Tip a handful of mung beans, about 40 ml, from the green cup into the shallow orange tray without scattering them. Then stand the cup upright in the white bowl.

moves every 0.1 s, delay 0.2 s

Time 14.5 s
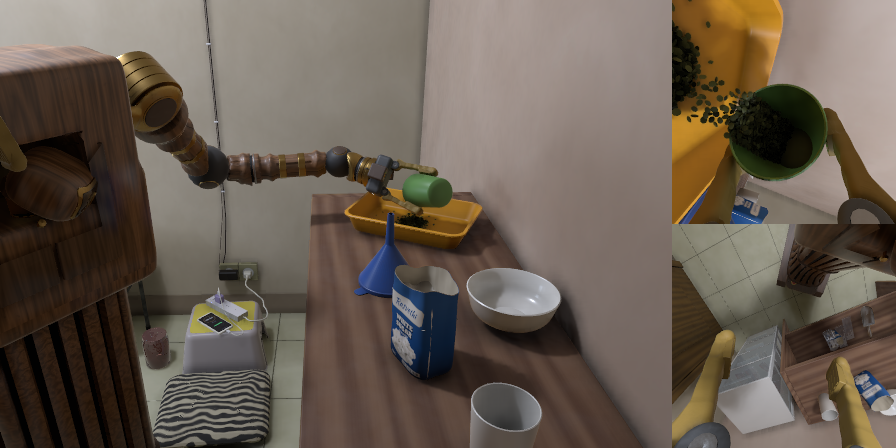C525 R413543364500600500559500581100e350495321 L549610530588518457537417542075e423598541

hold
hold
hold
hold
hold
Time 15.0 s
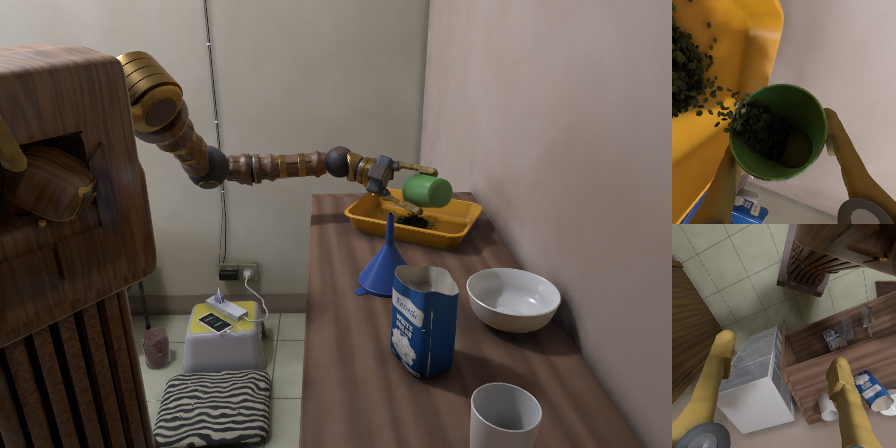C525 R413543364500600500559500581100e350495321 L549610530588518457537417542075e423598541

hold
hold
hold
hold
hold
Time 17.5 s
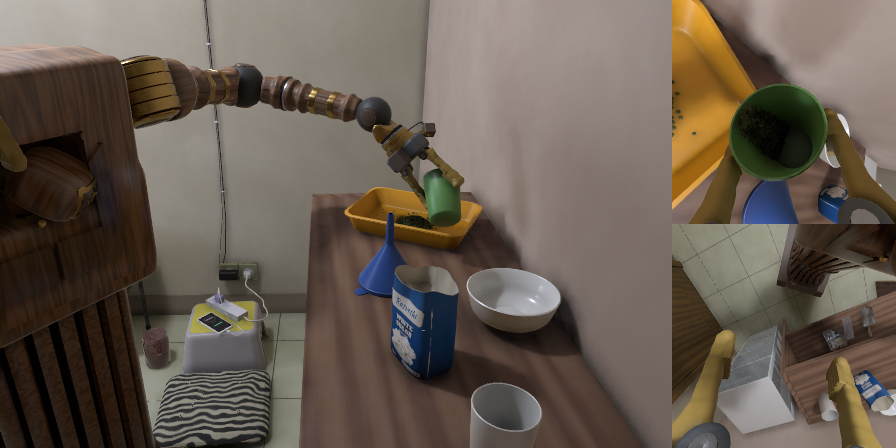C525 R413543364500600500559500581100e350495321 L554604507565568466547429447075e443556555

L514491446525522494500
L515492443525522492500
L515493441524521491500
L516493439524521489500
L517494438523520488500
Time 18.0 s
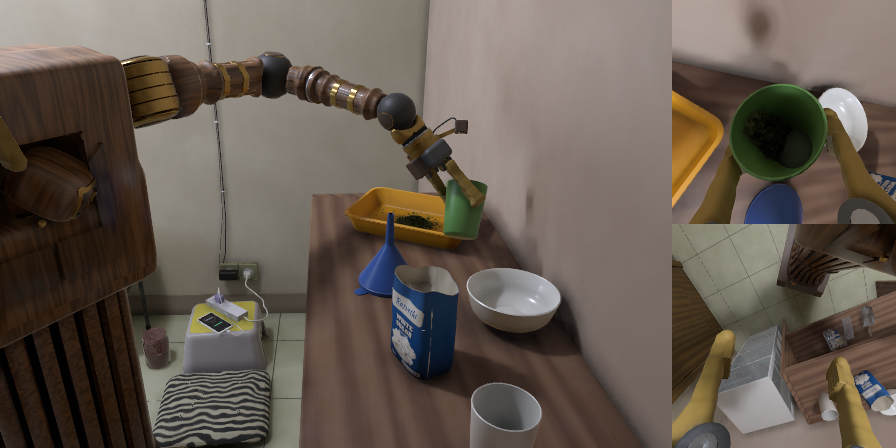C525 R413543364500600500559500581100e350495321 L561600483561575474519454413075e464548545

L518496436523519486500
L518498436522517486500
L516500439521514486500
L514502446518511487500
L510503457514507489500
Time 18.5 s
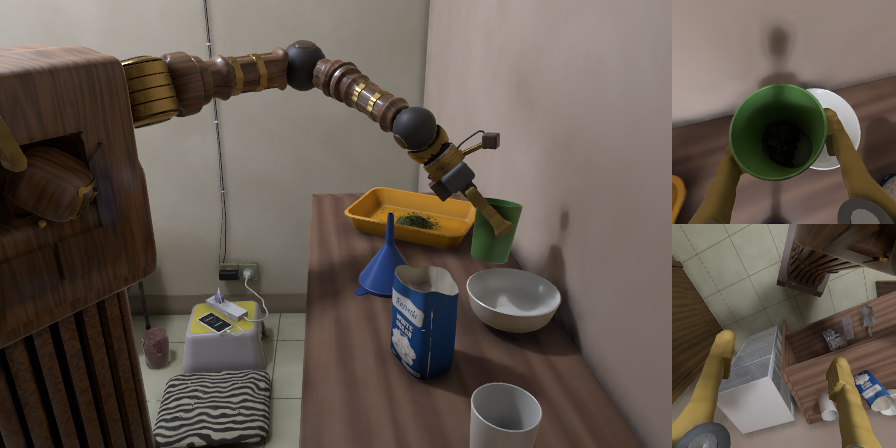C525 R413543364500600500559500581100e349495321 L570599458569570481490484402075e480540527

L507504468510504491500
L503503482
hold
L499500499
hold
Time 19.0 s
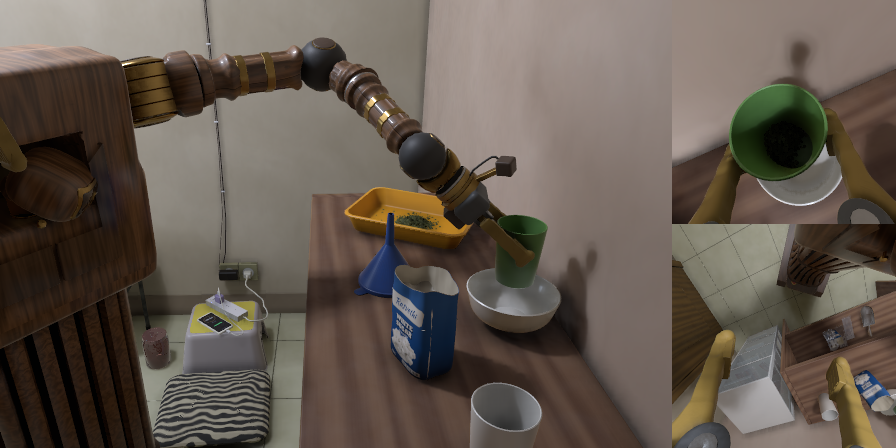C525 R413543364500600500559500581100e349495321 L573601445575564486482499402075e487538514

hold
hold
hold
hold
hold
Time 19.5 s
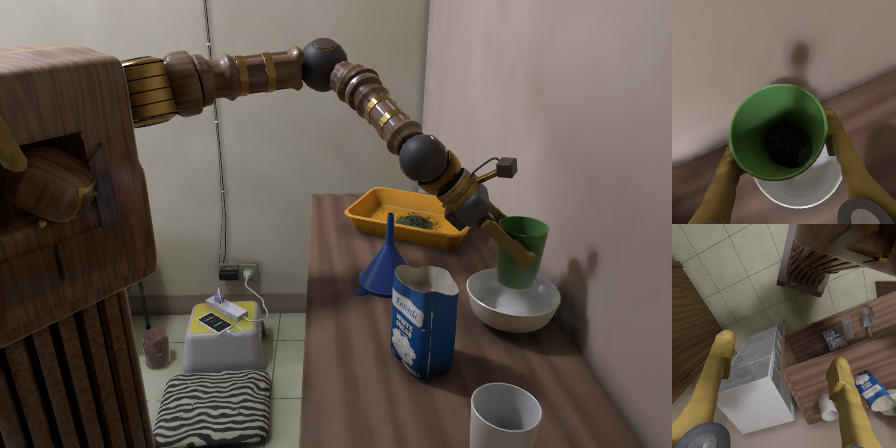C525 R413543364500600500559500581100e350495321 L573601444575564486482499402075e488538513

hold
L497504502501500500500
L497510502
L497521502
L497528502
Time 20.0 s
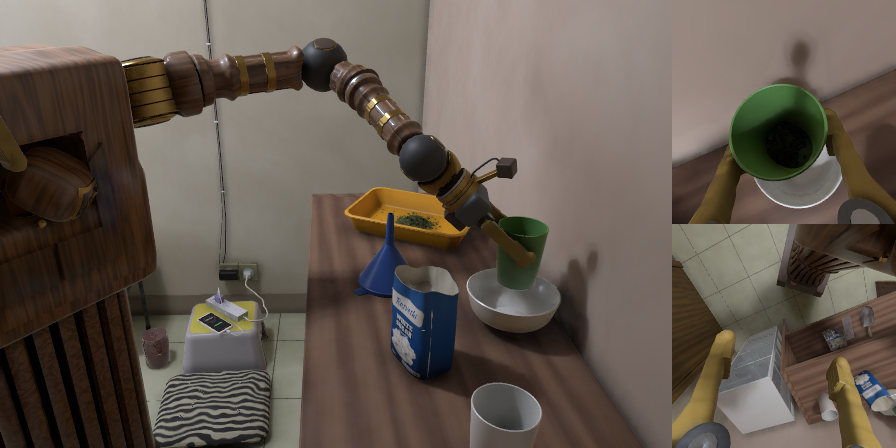C525 R413543364500600500559500581100e350495321 L573601444575564486482499402074e488538513

L497532502
L497531502501500500500
L497527502
L497522502
L498516502
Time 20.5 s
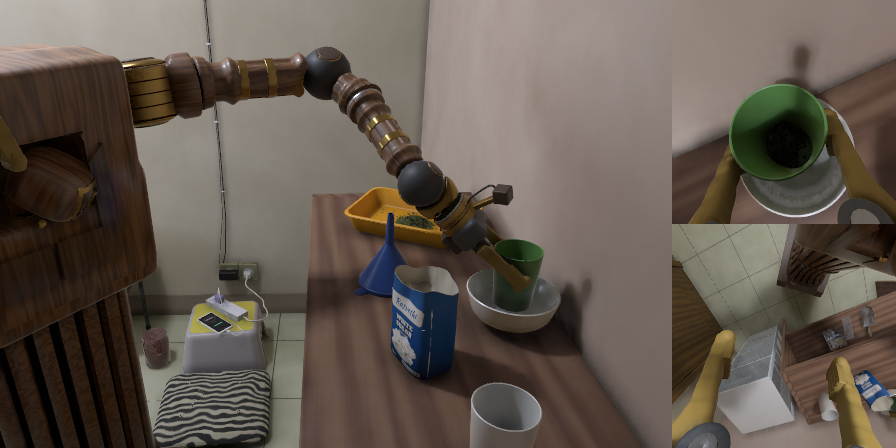C525 R413543364500600500559500581100e350495321 L573613444575564487482500402074e489542510

L498511501
hold
hold
hold
hold
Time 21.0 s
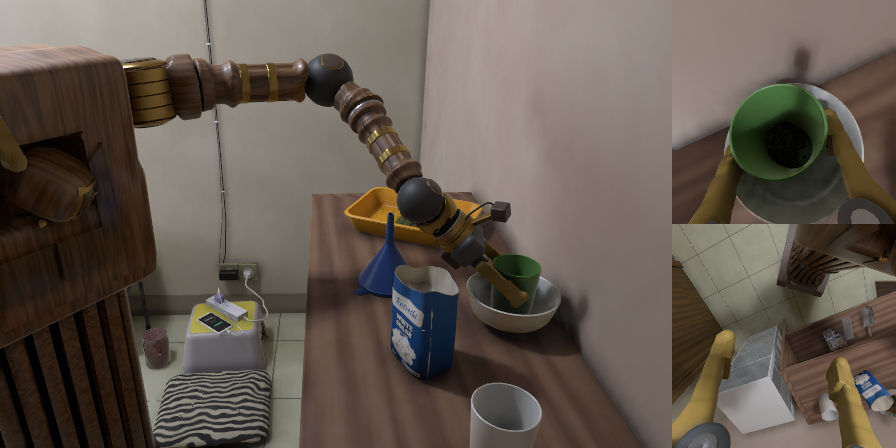C525 R413543364500600500559500581100e350495321 L573618444575564487482500402074e490544508

L497500502500500500520
hold
hold
hold
L497498503
L494495503
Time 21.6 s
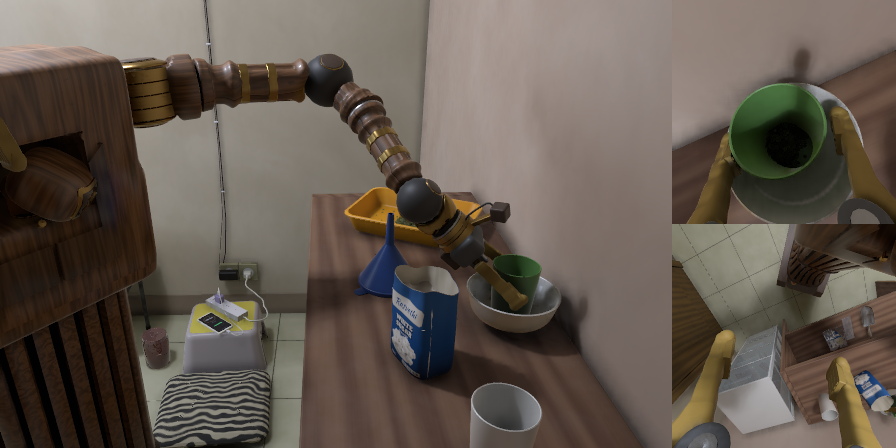C525 R413543364500600500559500581100e350495321 L573618444575564486482500402094e490544508

L489489504
L483483504
L477474505e498495505
L471466506
L469459507
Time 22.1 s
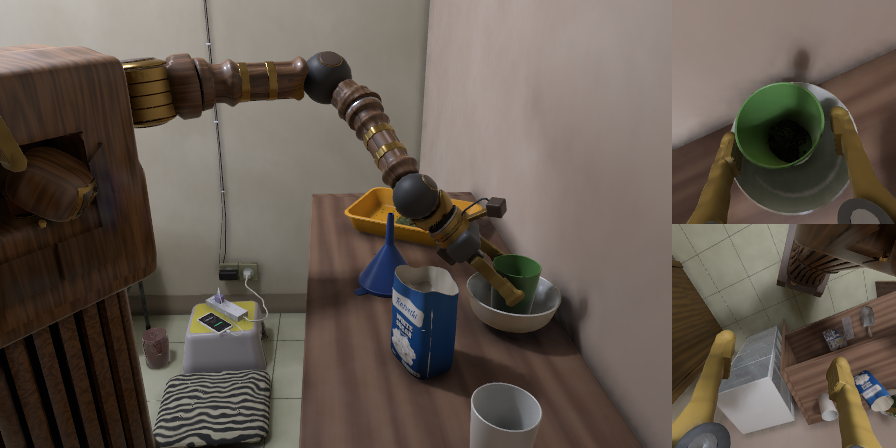C525 R413543364500600500559500581100e350495321 L571616445576564486482500402094e489543511

L469457507
L474461506
L480469505
L487479504
hold
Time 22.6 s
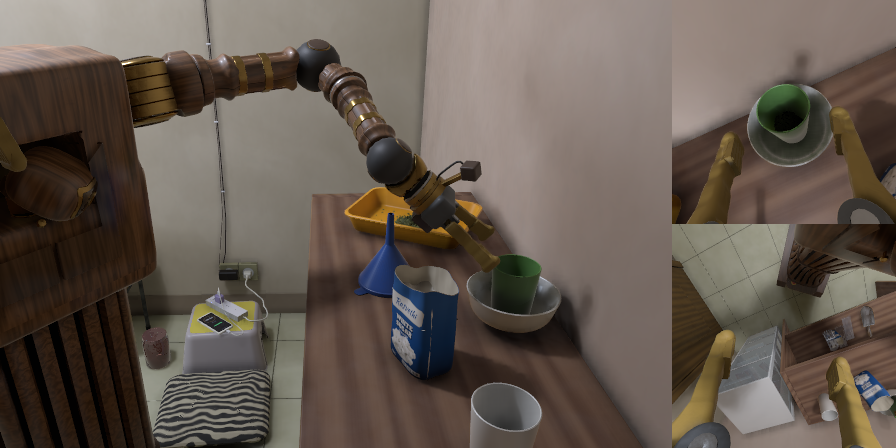C525 R413543364500600500559500581100e350495321 L560601447576564486482500402094e484539521

hold
hold
hold
hold
hold
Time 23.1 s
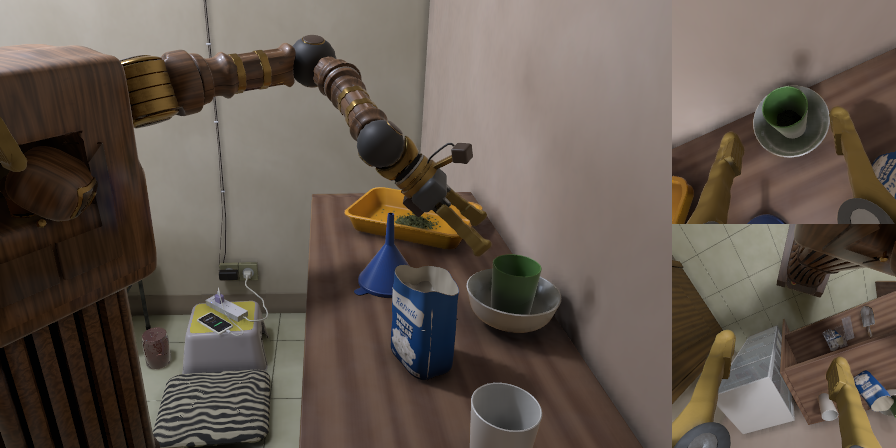C525 R413543364500600500559500581100e350495321 L557596447575564487482500402094e482538524

hold
hold
hold
hold
hold
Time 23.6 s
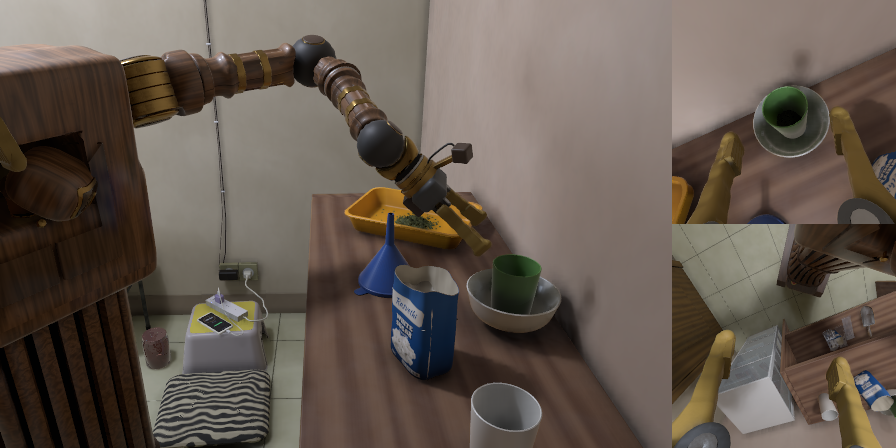C525 R413543364500600500559500581100e350495321 L557596447575564487482500402094e482538524

hold
hold
hold
hold
hold
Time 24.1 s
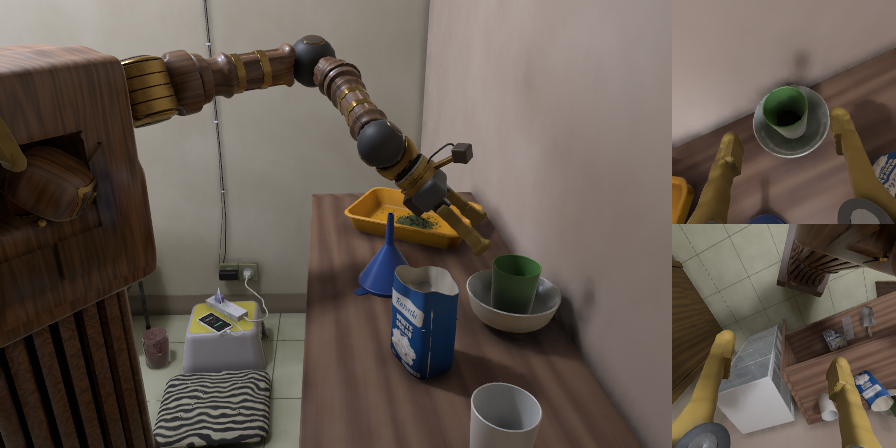C525 R413543364500600500559500581100e350495321 L557596447575564487482500402094e482538524

hold
hold
hold
hold
hold
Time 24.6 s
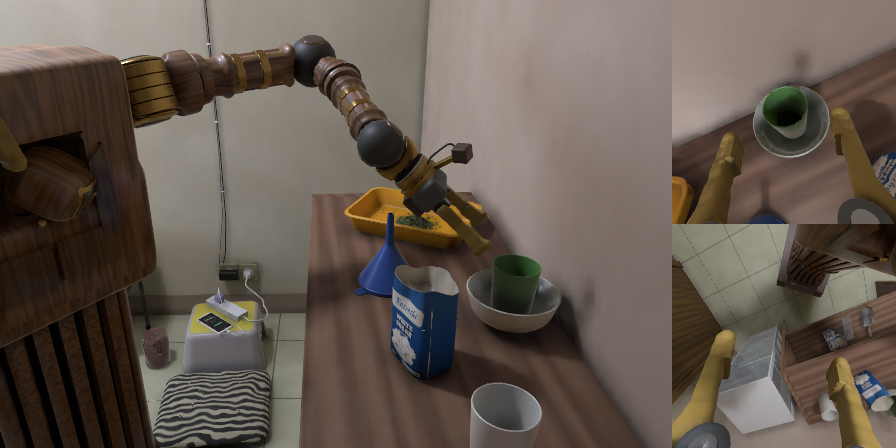C525 R413543364500600500559500581100e350495321 L557596447575564487482500402094e482538524

done
